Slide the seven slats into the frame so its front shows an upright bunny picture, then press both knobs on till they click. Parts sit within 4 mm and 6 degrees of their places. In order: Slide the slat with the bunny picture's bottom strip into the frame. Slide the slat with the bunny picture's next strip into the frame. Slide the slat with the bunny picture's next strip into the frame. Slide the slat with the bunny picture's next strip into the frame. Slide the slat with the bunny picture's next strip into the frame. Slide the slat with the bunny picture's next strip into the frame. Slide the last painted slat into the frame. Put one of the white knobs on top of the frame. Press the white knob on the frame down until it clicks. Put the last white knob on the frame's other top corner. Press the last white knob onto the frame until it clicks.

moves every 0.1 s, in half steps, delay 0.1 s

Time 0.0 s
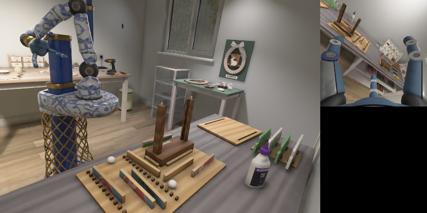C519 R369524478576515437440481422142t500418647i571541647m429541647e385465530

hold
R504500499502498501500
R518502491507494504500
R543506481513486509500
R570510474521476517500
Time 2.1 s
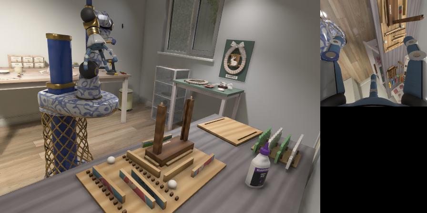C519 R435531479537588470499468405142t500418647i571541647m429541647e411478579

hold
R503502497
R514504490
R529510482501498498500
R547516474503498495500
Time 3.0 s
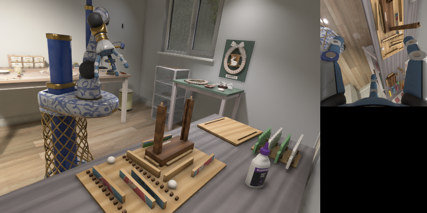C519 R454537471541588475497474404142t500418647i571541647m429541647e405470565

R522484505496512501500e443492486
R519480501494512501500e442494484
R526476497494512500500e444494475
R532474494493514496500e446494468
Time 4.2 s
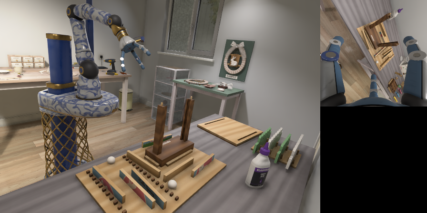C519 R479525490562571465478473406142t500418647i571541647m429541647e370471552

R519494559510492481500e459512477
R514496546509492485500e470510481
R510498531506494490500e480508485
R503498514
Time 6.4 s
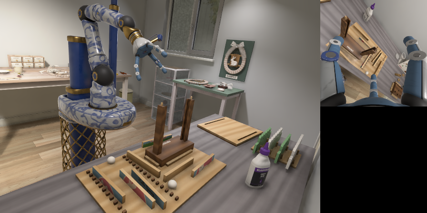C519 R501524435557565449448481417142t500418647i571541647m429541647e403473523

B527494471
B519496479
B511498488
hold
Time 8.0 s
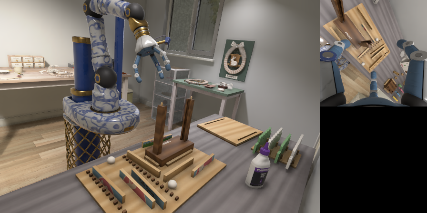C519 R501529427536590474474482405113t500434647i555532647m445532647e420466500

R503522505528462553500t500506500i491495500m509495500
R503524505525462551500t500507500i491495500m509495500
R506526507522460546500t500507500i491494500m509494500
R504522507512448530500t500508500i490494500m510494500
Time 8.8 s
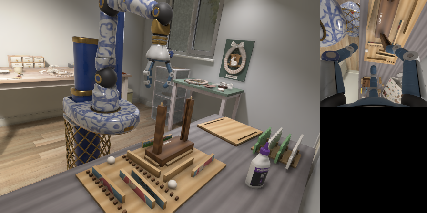C519 R501539431500600500553500415064t500453647i532518647m468518647e441464484

R500518508500430500500t500512500i493496500m507496500
R498518509500430500500t500513499i494497499m505497499
R500520506500430500500t500513499i496498499m504498499
R500520506500432500500t500503499i494496498m506496498
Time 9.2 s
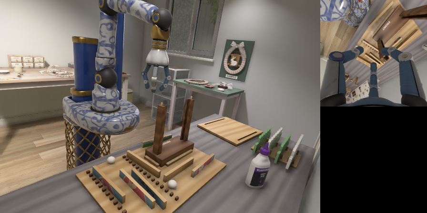C519 R501544433500600500591500458039t500470646i523514646m477514646e440464485

R500518508500432500500t500509497i485491494m516491494
R500518508500430500500t500504500i500500501m500500501
R501520506502430500500t500507499i494497498m505497498
R500522506502430500500t500498502i507504503m493504503
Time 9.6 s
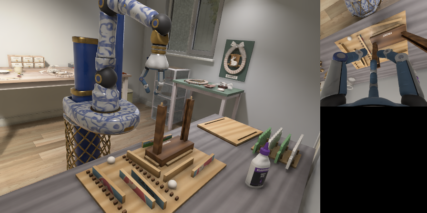C519 R501548434500600500600500508024t500476645i516509644m484509644e440464485

R500522508500432500500t500499502
R500520508500430500500t500498501
R502520508500430500500
R502522508500430500500
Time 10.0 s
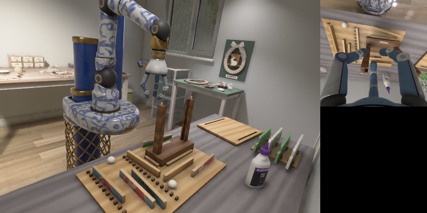C519 R501552436500600500586500551034t500474647i522512647m478512647e441464485

R501524510500430500500
R501524510500430500500
R501526510500430500500
R502538514500430500500
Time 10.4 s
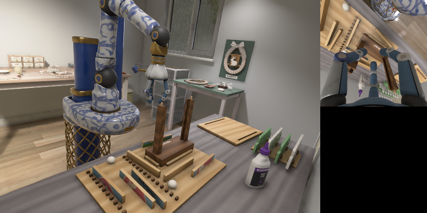C519 R502559438500600500544500590035t500474646i522513647m478513647e442464484

R504550517500432500500
R503564522500430500500
R504574526500430500500
R505578530500430500500
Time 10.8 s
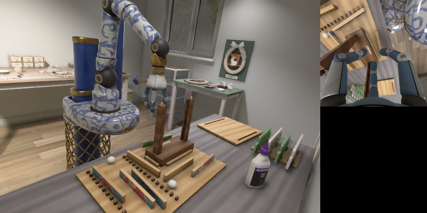C519 R503573443499600500494500600035t500474646i522513647m478513647e446465482

R505580530500432498500
R505580528500432498500
R506576525500434500500
R505568519500450500500
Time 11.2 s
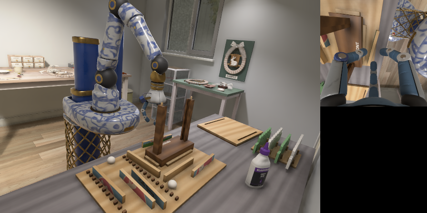C519 R504590449499600500448500585035t500474646i522513647m478513647e456467478

R502558514500470498500
R500544508500486498500
R501532504
R500518500
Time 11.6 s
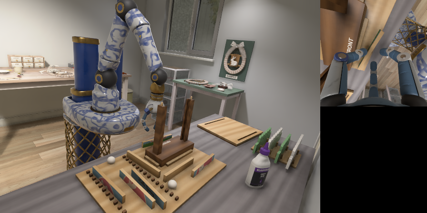C519 R504598451500600500440500580035t500474646i522513647m478513647e463469475

hold
R500500500500500500500
hold
R500500500
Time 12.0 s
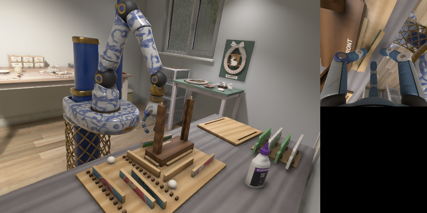C519 R504599450500600500440500580035t500474646i522513647m478513647e464470474

hold
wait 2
R505506505
R513514511
R521526517
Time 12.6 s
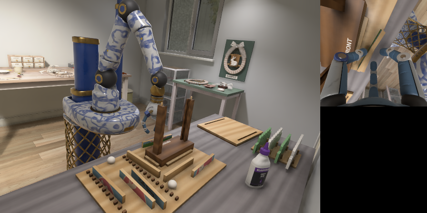C519 R505601452500600500440500580035t500474646i522513647m478513647e465470474

R524536521
R516542514
R506542507t500503500i497499500m503498500
R500534502t500508500i492496500m508496500
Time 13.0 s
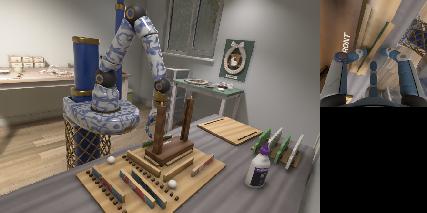C519 R509609454500600500440500580034t500475646i522512647m479512647e474474472

R500526500t500511500i495497500m505497500
R500514500t500505500i495497500m505497500
Ri498499499m502499499
Rt500503498i494496497m506496497
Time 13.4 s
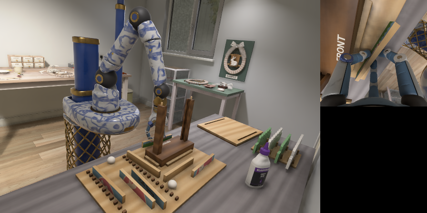C519 R509613455500600500440500580019t500482647i515509646m485509647e477476470

Rt500507497i490494495m510494495
Rt500509496i489493494m512493494
Rt500509496i492494496m508494496
Rt500510495i496494497
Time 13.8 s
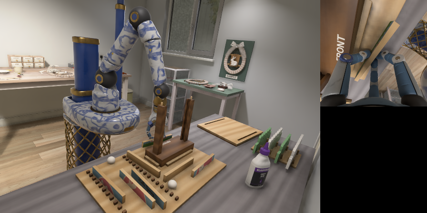C519 R509613455500600500440500580009t500483646i508507643m492507644e477476470

Rt500509496i494494497m505494497
hold
Rm505494496
hold
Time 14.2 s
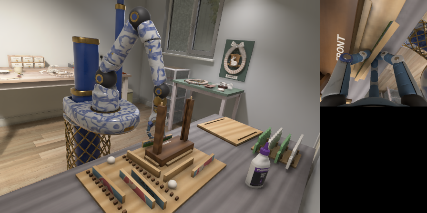C519 R509613455500600500440500580008t500483646i507507644m493507644e477476470

hold
R500486500
R500468500e475484517
R498442499502502500500e453472526
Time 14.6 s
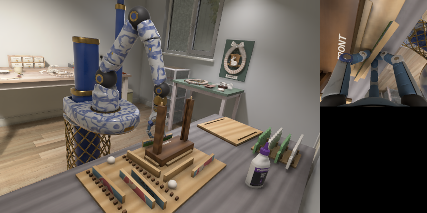C519 R509610454500600500440500580008t500483646i507507644m493507643e474475472

R497420497502510500500e436466531
R493414489500534500500
R490420486500556502500
R492424484500568502500
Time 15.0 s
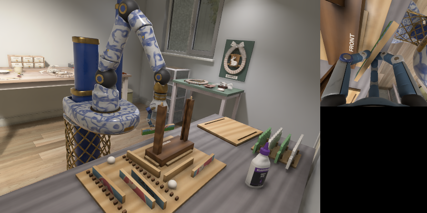C519 R507591452500600500466500594008t500483646i507507644m493507643e461468478

R493422481500572502500
R497422482500570502500
R506424484500570500500
R513430484500570500500
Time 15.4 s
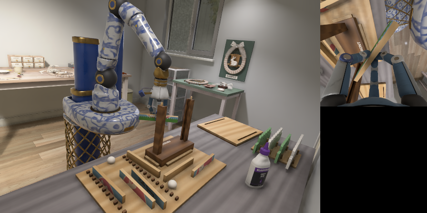C519 R507576449500600500511500599008t500483646i507507644m493507643e450465482

R517436487500570502500
R522438488500570502500
R528438489500570500500
R531438490500570500500
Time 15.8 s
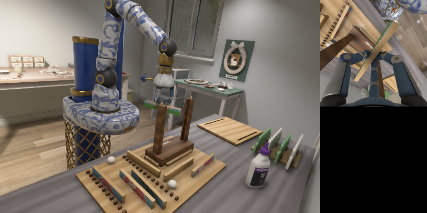C519 R512562447500600501559499581008t500483646i507507644m493507643e447465483

R531444490500570500500
R531450490500572500500
R527458491500572500500
R523466492500570500500
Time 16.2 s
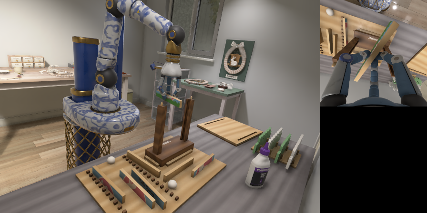C519 R519550445500600500594500535008t500483646i507507644m493507643e449465483

R521472493500570500500
R519478493500570500500
R517482494500570500500
R516486492500570500500
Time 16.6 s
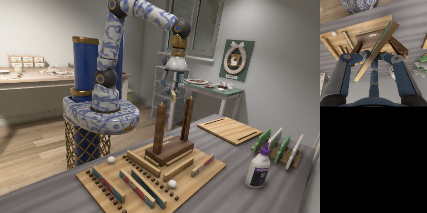C519 R523546443500600500599500484008t500483646i507507644m493507643e452466482

R516488492500570500500
R515490492500570500500
R515492492500568500500
R518496491500554500500
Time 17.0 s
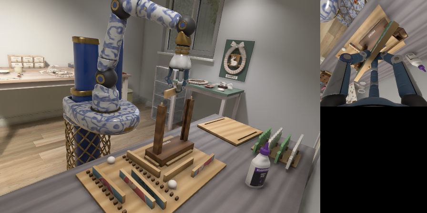C519 R525544441500600501582500443008t500483646i507507644m493507643e455466481

R520498489500538500500
R521502486500520498500
R519506487
R514506490
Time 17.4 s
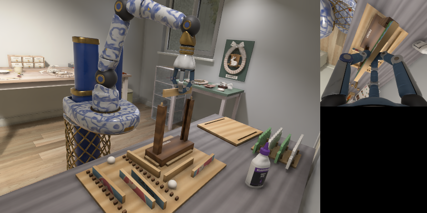C519 R530545439500600501571500429008t500483646i507507644m493507643e460468479

hold
hold
R500498500
hold
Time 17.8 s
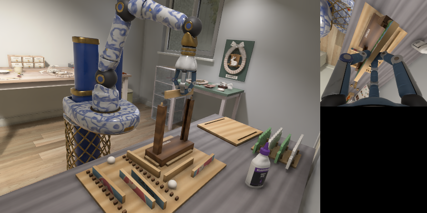C519 R531545438501600500571500429008t500483646i507507644m493507643e461468479

R500500500
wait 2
R494504493
R489510488502498500500
R492520492
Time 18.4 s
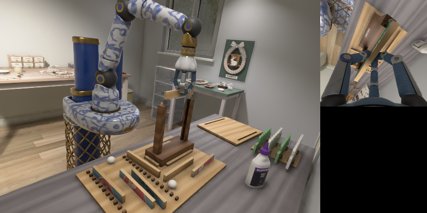C519 R530546437501600501571500430008t500483646i507507644m493507643e461468479

R497526497
R500530500
R500530500
R500532500
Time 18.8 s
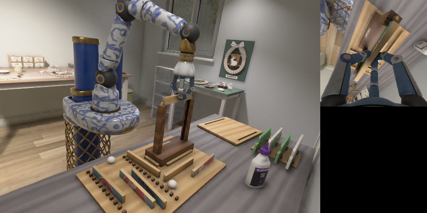C519 R529552437501600501571501430008t500483646i507507644m493507643e462468478

R500538500
R500550500e517506502
R500562500
R500572500
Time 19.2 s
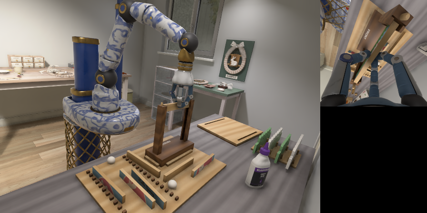C519 R529565437500600501571501430008t500483646i507507644m493507643e465470478

R500578500
R500584500
R498586500
R498586500
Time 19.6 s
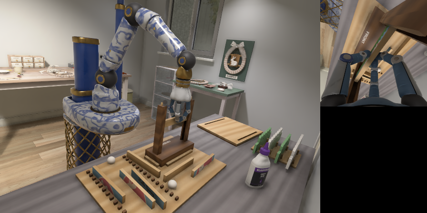C519 R529583437500600501571501430007t500483646i507507644m493507643e473473475

R500582500
R500580500
R500572500
R498554500
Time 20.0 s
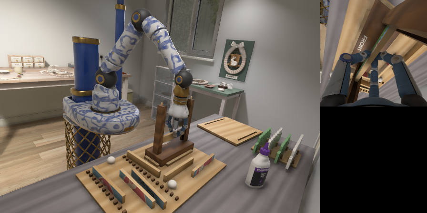C519 R529598437500600501571501430007t500483646i507507644m493507643e481479471

R500536500
R500524500
R500518500
hold
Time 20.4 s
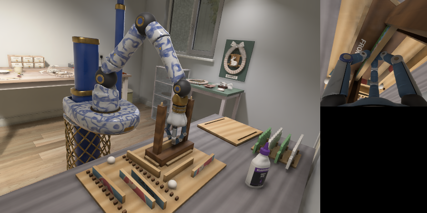C519 R529604437501600501571500430007t500483646i506507644m493507643e484481469

hold
Rt500507497i497496498m503496498
Rt500502499i499499499m501499499
Rt500499500i501500500m499500500
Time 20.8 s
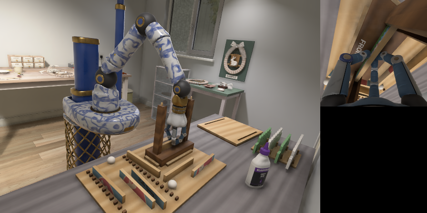C519 R529604437501600501571500430008t500483646i507507644m493507643e484481469

Rt500499500i501500500m499500500
Rt500498500i502500500m498500500
Rt500498500i502501500m498501500
Rt500494500i508504501m493503501
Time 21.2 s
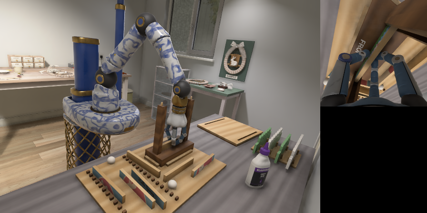C519 R529605437501600501571500430012t500480646i508508644m491508643e484481469

R500500500t500493500i512505502m489504502
Rt500496500i511504502m490504502
R500500500t500498500m492503502
Ri504501501
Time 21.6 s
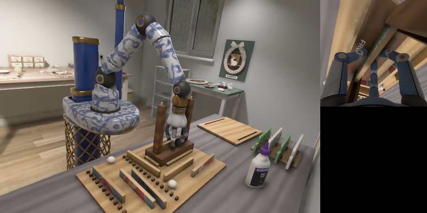C519 R529605437501600501571500430032t500475646i520513646m481512646e484482469

R500492500
R500484500
R500472500
R500458500
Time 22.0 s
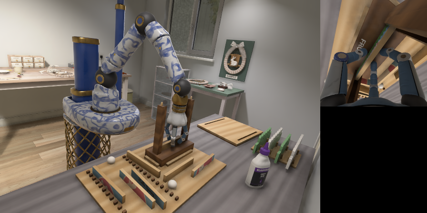C519 R529600437501600501571500430035t500474646i522513646m478513646e483480470

R500436500
R500416500i501500500
R500404500
R501402496
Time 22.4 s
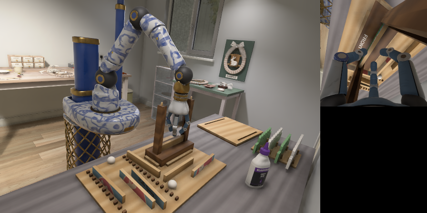C519 R529582437501600501571500430035t500474646i522513646m478513646e474474474

R505414478
R512432458
R521476437
R528524423
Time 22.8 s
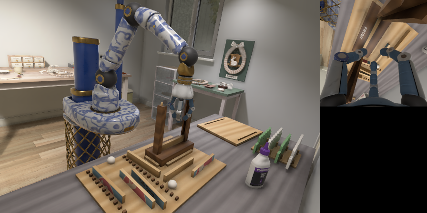C519 R532572427501600501571500430035t500474646i522513646m478513646e472473473

R530556422499500502500
R527568429
R528576439e558552460
R526578448498498499500
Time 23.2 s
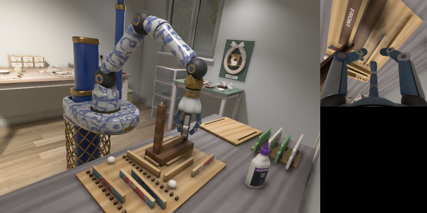C519 R537584414499600501571501430035t500474646i522513646m478513646e485484463

R519576462
R511566477498500499500
R506548490
R501532498
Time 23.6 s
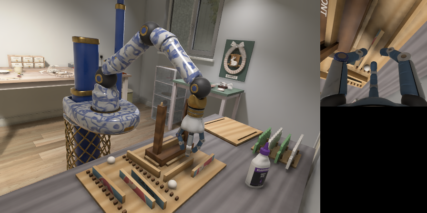C519 R540598408499600500572501430035t500474646i522513646m478513646e491492457

R500518500
hold
hold
hold
hold
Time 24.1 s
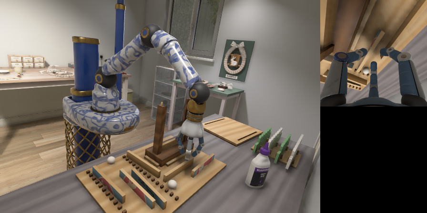C519 R540600408500600500572500430035t500474646i522513646m478513646e492493457

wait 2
R494506493
R488512486
R482524480
R480532478
R483540484
